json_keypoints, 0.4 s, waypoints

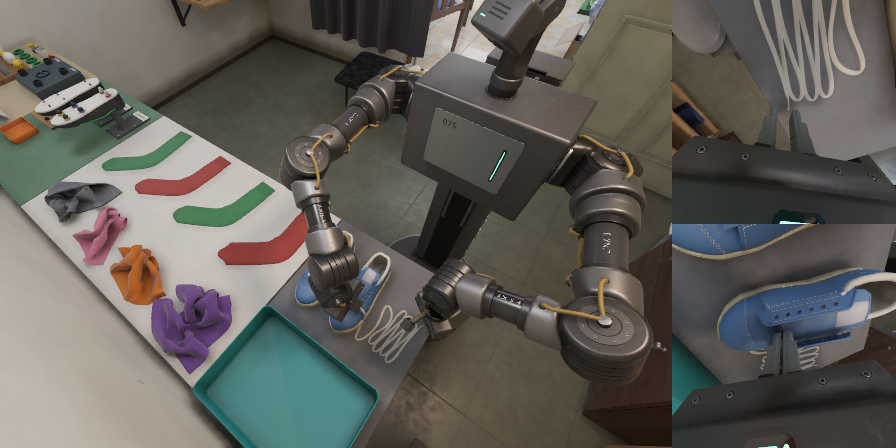R 525 -39 77, -30 12 -95, -95 -7 29, 1. L 436 141 40, 0 0 -100, -58 -82 0, 17. Base. Camera 767 147 920, -41 -39 -83, -65 76 -4
{"right": {"points": [560.9, -53.3, 190.8, 535.5, -38.3, 74.0, 515.1, -39.7, 80.2]}, "left": {"points": [435.3, 141.0, 160.4, 424.8, 126.1, 40.4, 446.2, 156.2, 40.5]}, "base": [0.0, 0.0, 0.000]}

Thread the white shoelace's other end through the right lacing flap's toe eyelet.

{"right": {"points": [562.0, -52.9, 190.6, 536.2, -37.9, 74.0, 516.7, -39.3, 79.9]}, "left": {"points": [428.3, 143.2, 134.3, 418.1, 128.4, 14.3, 439.6, 158.4, 14.4]}, "base": [0.3, 0.0, 0.001]}
